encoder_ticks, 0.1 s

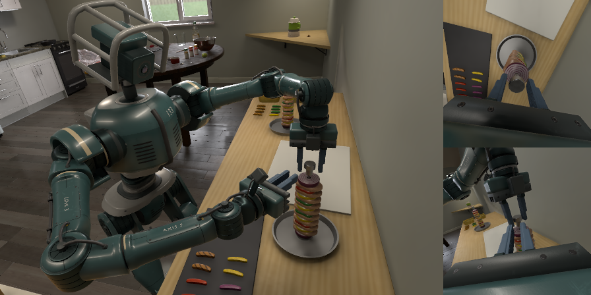R joints 80 33 -83 91 -16 24 -83, 529 66 283, 16 99 -3, 99 -16 -1, 14. L joints 105 28 -89 73 -80 101 161, 543 161 263, 1 0 -100, 91 42 1, 41. Torso joints 377. Base. Camera 780 -455 704, -58 65 -50, 78 62 -9
2953,2422,1101,3081,1869,2317,1107,14,3248,2366,1031,2873,1143,3202,3876,41,377,0,0,2048

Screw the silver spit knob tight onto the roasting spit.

2953,2423,1101,3082,1869,2317,1107,14,3250,2367,1031,2872,1143,3205,3873,38,377,0,0,2048
